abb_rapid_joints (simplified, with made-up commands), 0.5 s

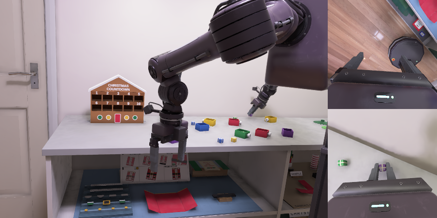R joints 64 67 -116 35 -11 31 -80, 500 -728 41, 52 -7 -85, -12 -99 0, 20. L joints -50 73 28 123 -76 -22 110, 271 387 72, 0 0 -100, 0 -100 0, 110. Torso joints 767. Base. Camera -180 930 372, 65 -73 -20, -74 -67 6
T_ROB_R: MoveAbsJ [64.4,67.2,-115.9,34.9,-10.6,31.4,-80.4], v10, fine, tool0;
T_ROB_R: g_MoveTo 20.1;
T_ROB_L: MoveAbsJ [-50.3,72.9,27.7,123.4,-75.7,-22.1,109.5], v10, fine, tool0;
T_ROB_L: g_MoveTo 110.0;
Set_torso [767.3];
Set_base [0.0,0.0,0.0];

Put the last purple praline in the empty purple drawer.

T_ROB_R: MoveAbsJ [80.9,82.7,-115.6,70.1,-24.3,9.6,-86.6], v300, fine, tool0;
T_ROB_R: g_MoveTo 17.1;
T_ROB_L: MoveAbsJ [-50.2,73.0,27.6,123.4,-75.7,-22.0,109.6], v10, fine, tool0;
